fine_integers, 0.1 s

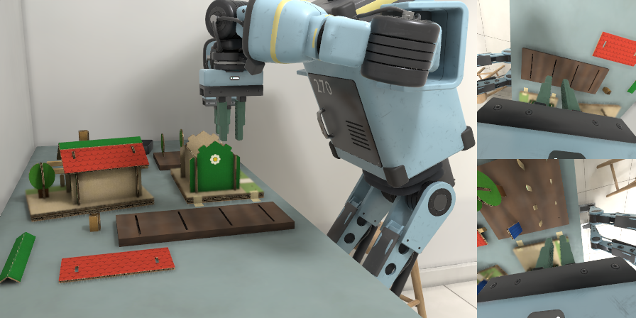R 345 -231 98, 1 0 -100, -100 0 -1, 14. L 456 273 186, -1 0 -100, 100 1 -1, 20. Base. Camera 695 1144 361, -27 -93 -24, -96 28 1
34458,-23117,9835,-22176,22196,-61,1425,45567,27277,18560,-22106,-22246,97,1975,0,0,0

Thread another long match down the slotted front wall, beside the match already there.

33773,-27285,8335,-22208,22228,-85,1425,45573,27292,18554,-22100,-22242,92,1975,-13,15,1
